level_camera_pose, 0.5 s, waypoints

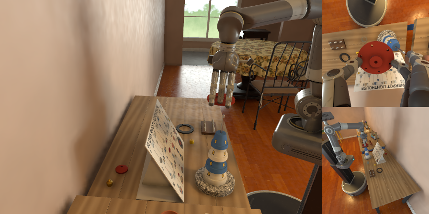R 251 371 908, 0 100 1, -27 1 -96, 81, tips 0 -49 176, 30 94 177, 0 56 178, -30 106 171. Base. Camera 759, 0 43 90, 100 -1 0
R563593477500600501473501404081t500500500i500500500m500500500r500500500 B500500500

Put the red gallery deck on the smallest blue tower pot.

R561593452500600500501500400066t500515498m500477497
